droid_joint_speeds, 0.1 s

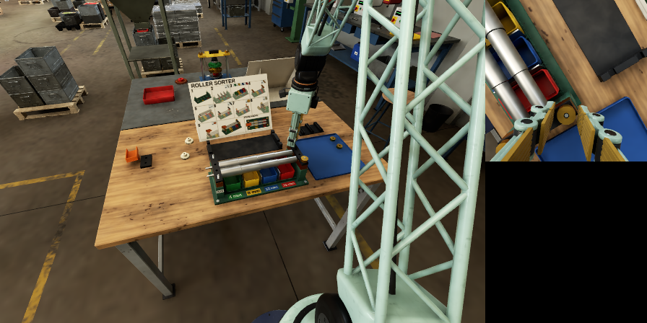R joints 17 34 110 -1 36 112, 708 -214 150, 0 -1 -100, 78 -63 0, 39. Torso joints 166. Base. Head -15 45. Camera 58 189 738, 68 -18 -71, -26 -97 0

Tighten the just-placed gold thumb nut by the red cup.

[0.00, -0.01, 0.01, 0.00, -0.02, -1.55, 0.78, 0.000, 0.000, 0.000, 0.00, 0.00, 0.00]
